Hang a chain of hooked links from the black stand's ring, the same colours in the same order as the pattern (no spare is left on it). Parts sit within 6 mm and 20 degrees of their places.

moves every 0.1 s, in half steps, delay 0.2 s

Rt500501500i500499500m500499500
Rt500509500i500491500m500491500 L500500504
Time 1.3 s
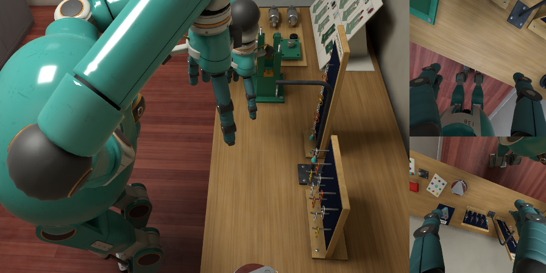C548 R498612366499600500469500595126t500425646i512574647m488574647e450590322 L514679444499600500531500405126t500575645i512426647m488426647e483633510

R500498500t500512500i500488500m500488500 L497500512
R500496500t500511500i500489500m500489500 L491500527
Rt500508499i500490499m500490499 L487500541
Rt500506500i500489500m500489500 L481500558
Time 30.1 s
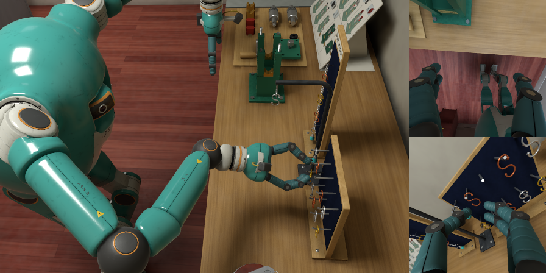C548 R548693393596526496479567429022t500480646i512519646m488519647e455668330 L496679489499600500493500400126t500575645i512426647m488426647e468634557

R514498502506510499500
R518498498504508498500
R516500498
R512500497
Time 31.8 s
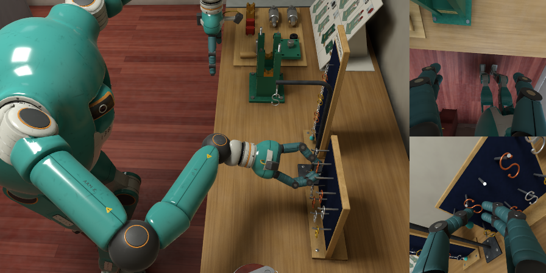C548 R553693392596526490475571434013t500484646i512515647m488513647e458670334 L496679489499600500493500400126t500575645i512426647m488426647e468634557

R500496500
R498490500t500501500
R490490501i500498499
R478494501
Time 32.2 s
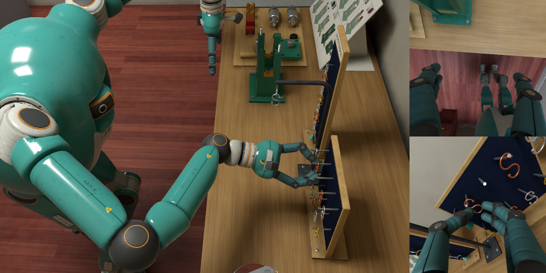C548 R553692392596526490475570434013t500485645i512515647m488513647e458669334 L496679489499600500493500400126t500575645i512426647m488426647e468634557

R467496504
R461494504
R452484511496496502500
R446472518494492503500
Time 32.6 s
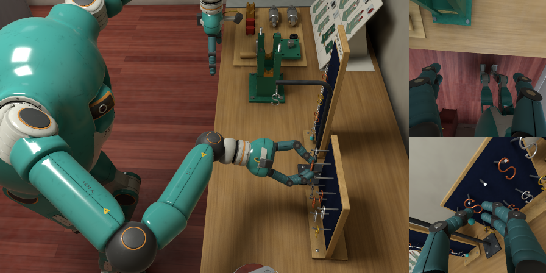C548 R547690393596526491475571434013t500484646i512515647m488513647e456669332 L496679489499600500493500400126t500575645i512426647m488426647e468634557

R440460531490486503500
R440452545486482502500
R441452556488486503500
R442458564
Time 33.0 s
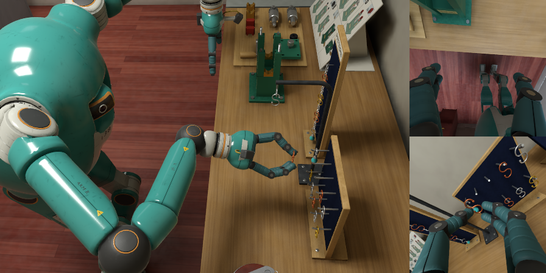C548 R535684398596527497479566428013t500484646i512515647m488513647e455663329 L496679489499600500493500400126t500575645i512426647m488426647e468634557

R452466569498498502500
R466472571
R480480566
R494488556
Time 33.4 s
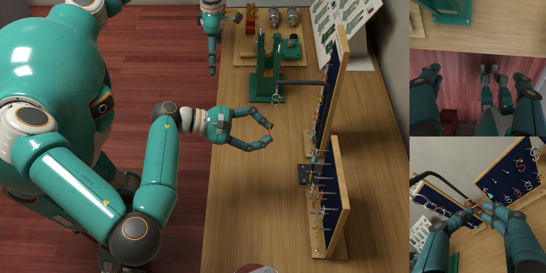C548 R524675412596528500482562424013t500484646i512515647m488513647e464663339 L496679489499600500493500400126t500575645i512426647m488426647e468634557

R502494536
R501496522
hold
R500500502
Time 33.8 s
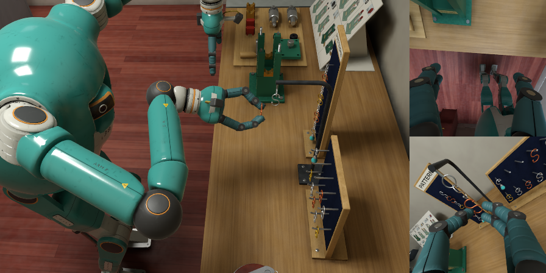C548 R522672422596528500482562424013t500484646i512515647m488513647e470663348 L496679490499600500493500400126t500575645i512426647m488426647e468634557

hold
hold
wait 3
R507498505
R515496512498502498500
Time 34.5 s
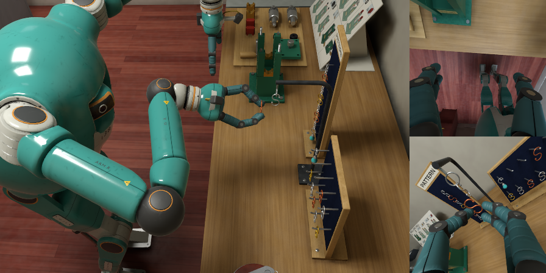C548 R522672423596528500482562424013t500484646i512515647m488513647e470663349 L496679489499600500493500400126t500575645i512426647m488426647e468634557

R520498516
R524500517
R527498513
R526498505
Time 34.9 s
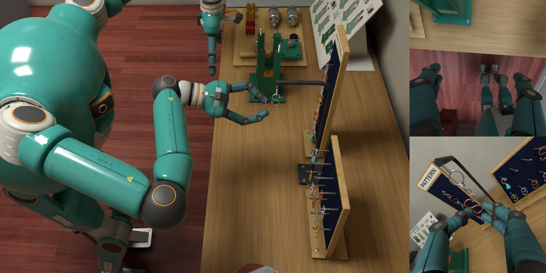C548 R527672426596527499482562423013t500484646i512515647m488513647e472663352 L496679490499600500493500400126t500575645i512426647m488426647e468634557

R518498498
R511498493
R505498489
R501500488
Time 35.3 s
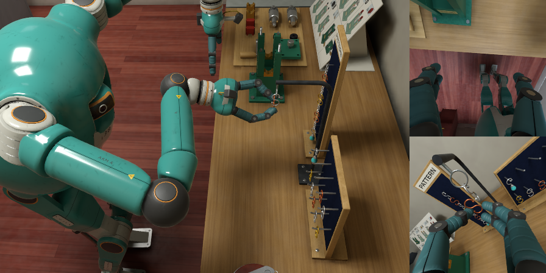C548 R530671426596527499482562423013t500484646i512515647m488513647e472662352 L496679489499600500493500400126t500575645i512426647m488426647e468634557

R499502490
R497504490
R499506492
R499508492
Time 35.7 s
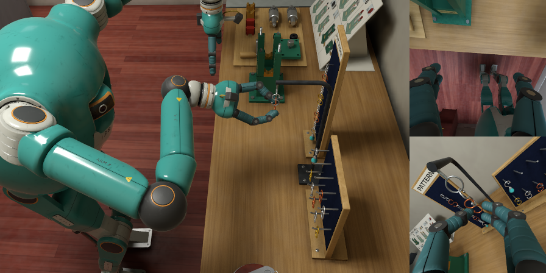C548 R530672424596527499482562423013t500484646i512515647m488513647e471662350 L496679489499600500493500400126t500575645i512426647m488426647e468634557

R501510494
R500510498
R500508500
R500506500
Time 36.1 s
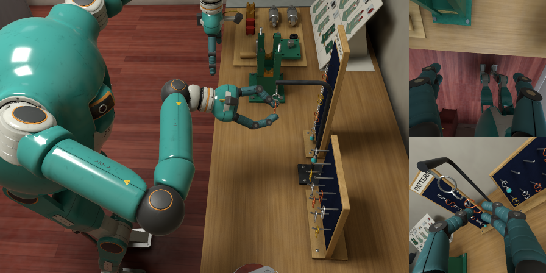C548 R530674423596527499482562423013t500484646i512515647m488513647e470663349 L496679489499600500493500400126t500575645i512426647m488426647e468634557

R500504500
hold
hold
hold
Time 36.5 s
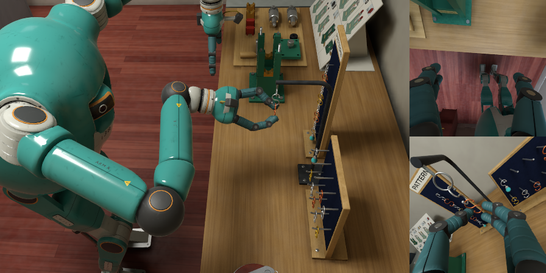C548 R530675423596527499482562423013t500484646i512515647m488513647e470664349 L496679489499600500493500400126t500575645i512426647m488426647e468634557

Rt500501500i500499500
Rt500499500i500501500m500501500
Rt500498500i500502500m500503500
Rt500496500i500504500m500504500
Rt500495500i500505500m500505500
Rm500505500
hold
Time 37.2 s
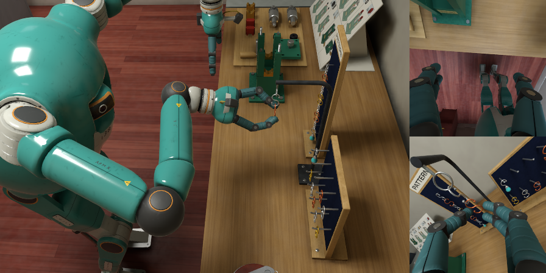C548 R530675423596527499482562423022t500480646i512520647m488518647e470664349 L496679489499600500493500400126t500575645i512426647m488426647e468634557

hold
hold
hold
hold
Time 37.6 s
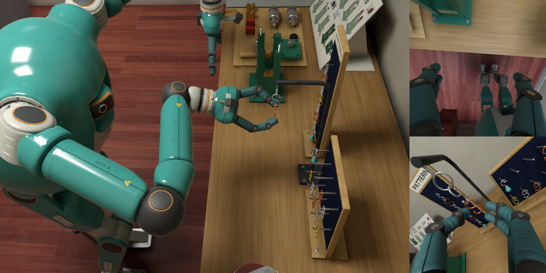C548 R530675423596527499482562423025t500478646i512521647m488520647e470664349 L496679489499600500493500400126t500575645i512426647m488426647e468634557

R490500501t500501500i500498500m500499500
R480500500
R465504490
R459508473
R476518445
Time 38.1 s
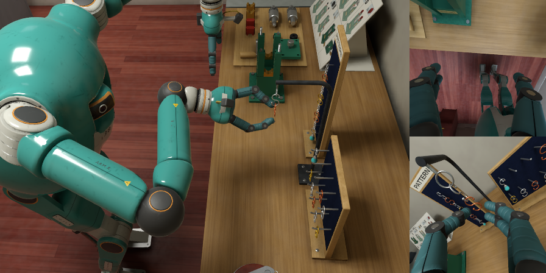C548 R526675422596527499482562423023t500479646i512519647m488520647e469664348 L496679490499600500493500400126t500575645i512426647m488426647e468634557

R501530420502500500500
R530538413
R550540417504498498500
R550538413
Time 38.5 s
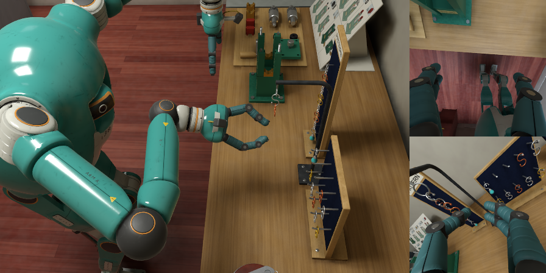C548 R526681407596527499482563424023t500479646i512519647m488519647e459664333 L496679489499600500493500400126t500575645i512426647m488426647e468634557

R539534406
R528528401
R520524396
R518520397
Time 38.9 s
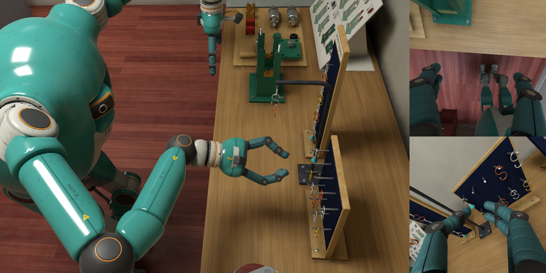C548 R535688387596526500483564425023t500479646i512519647m488519647e446660321 L496679489499600500493500400126t500575645i512426647m488426647e468634557

R517520403
R521516420
R525510442
R526506469
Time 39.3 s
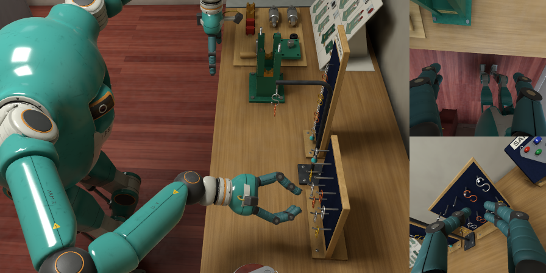C548 R539692366596526501483564425023t500479646i512519647m488519647e435655313 L496679489499600500493500400126t500575645i512426647m488426647e468634557

R521502488
R512500499
hold
hold
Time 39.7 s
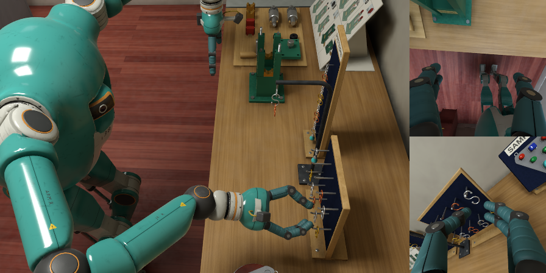C548 R544693362596526501483564425023t500479646i512519647m488519647e435655314 L496679490499600500493500400126t500575645i512426647m488426647e468634557

R500500502
hold
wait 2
R504500498502500500500
R508500499
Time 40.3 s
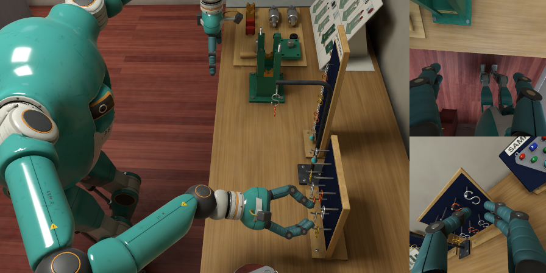C548 R544693363596526500483564425023t500479646i512519647m488519647e435655314 L496679489499600500493500400126t500575645i512426647m488426647e468634557

R516498500502500500500
R522498501502500500500
R522498499502500500500
R518500498
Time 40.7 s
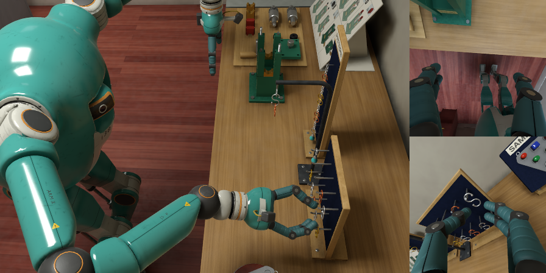C548 R547693363596527501483565426023t500479646i512519647m488519647e437656315 L496679489499600500493500400126t500575645i512426647m488426647e468634557

R514500498
R510500499
hold
hold
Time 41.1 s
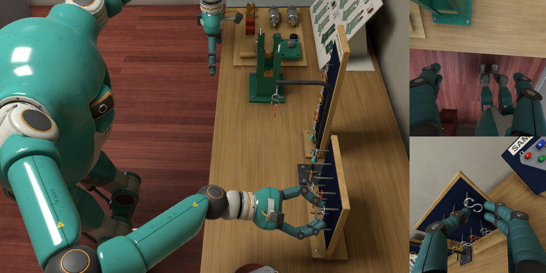C548 R550693362596527501483565426023t500479646i512519647m488519647e439656316 L496679489499600500493500400126t500575645i512426647m488426647e468634557

Rt500505500i500495500m500496500
Rt500506500i500494500m500495500
Rt500506500i500494500m500495500
Rt500502499i500499499m500498500
Ri500498499
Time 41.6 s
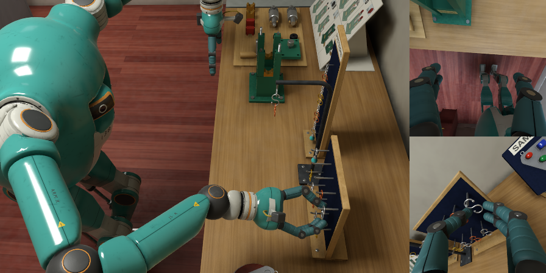C548 R550693362596527501483565426014t500484646i512515647m488515647e439656316 L496679489499600500493500400126t500575645i512426647m488426647e468634557

Rm500501500
hold
hold
R500496500
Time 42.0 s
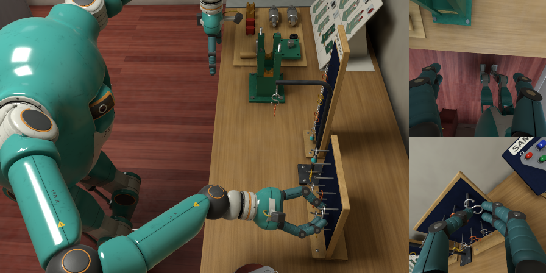C548 R550693362596527501483565426014t500484645i512515647m488515647e439656316 L496679489499600500493500400126t500575645i512426647m488426647e468634557

R498490500
R486490502
R471492503
R459496503
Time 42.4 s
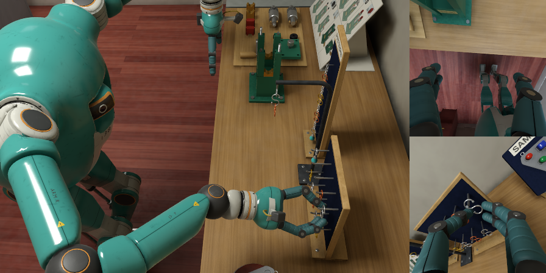C548 R550692362596527501483565426014t500484645i512515647m488516647e438655315 L496679489499600500493500400126t500575645i512426647m488426647e468634557

R453496507500498500500
R458494517500488500500
R469492527500478500500
R480492532500472500500
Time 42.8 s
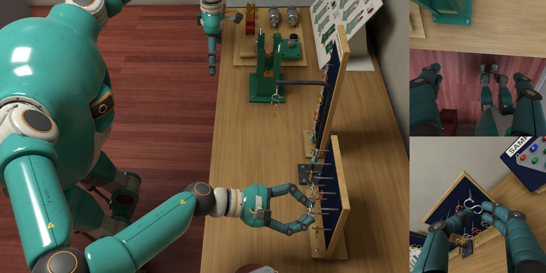C548 R540690364596527504485565426014t500484645i512515647m488516647e432652312 L496679489499600500493500400126t500575645i512426647m488426647e468634557

R488490533500470500500
R492492533500468500500
R494492532500466498500
R494494534500466498500
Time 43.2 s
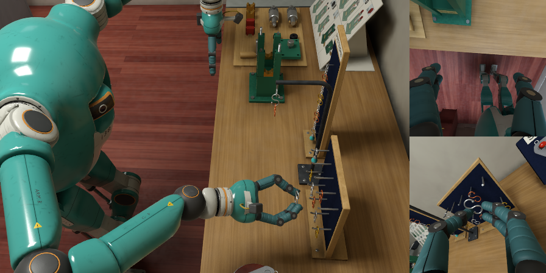C548 R537688372593527525502565424014t500484645i512515647m488516647e428649311 L496679490499600500493500400126t500575645i512426647m488426647e468634557

R496494534500466500500
R498492534500464500500
R498492534500464498500
R496494536500464498500
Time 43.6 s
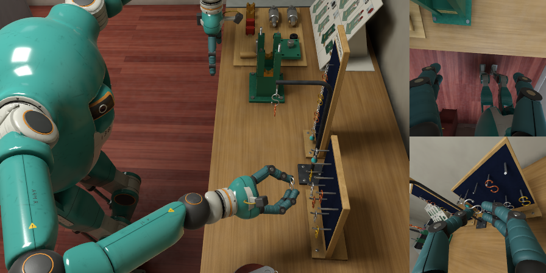C548 R535687379585526546519565427014t500484645i512515647m488516647e428649310 L496679489499600500493500400126t500575645i512426647m488426647e468634557

R496494536498464500500
R498492536498462500500
R498492536500462498500
R498494536500462498500
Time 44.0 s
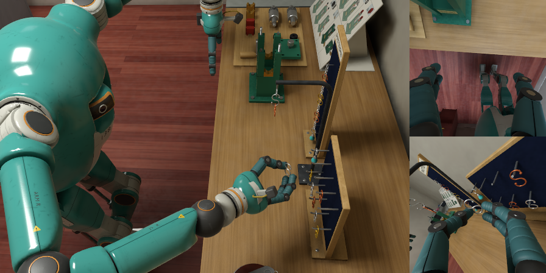C548 R534685387570526567539565434014t500484645i512515647m488516647e431653312 L496679489499600500493500400126t500575645i512426647m488426647e468634557

R500494536500462500500
R500492538500462500500
R497492540500462500500
R497492540500464498500
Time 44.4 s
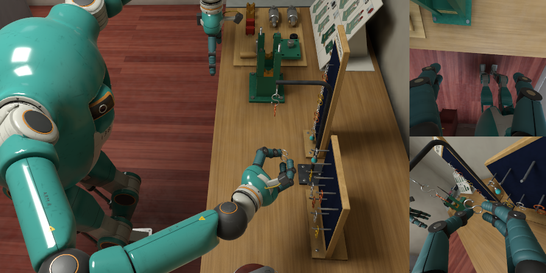C548 R534684395548525584557564449014t500484645i512515647m488516647e439658316 L496679489499600500493500400126t500575645i512426647m488426647e468634557

R499492540500464498500
R499492540500464500500
R500492538498464500500
R498494534498470500500
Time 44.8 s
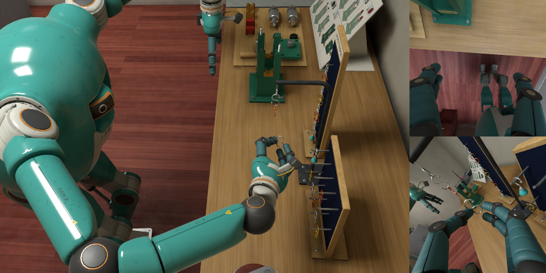C548 R533682404523524594569564466014t500484645i512515647m488516647e450661325 L496679489499600500493500400126t500575645i512426647m488426647e468634557

R499494528500476500500
R500496518500484500500
R501498512500490498500
hold
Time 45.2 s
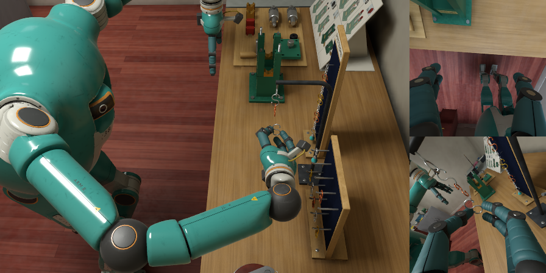C548 R532681411503524597575564481014t500484645i512515647m488516647e459662333 L496679489499600500493500400126t500575645i512426647m488426647e468634557

hold
hold
hold
hold
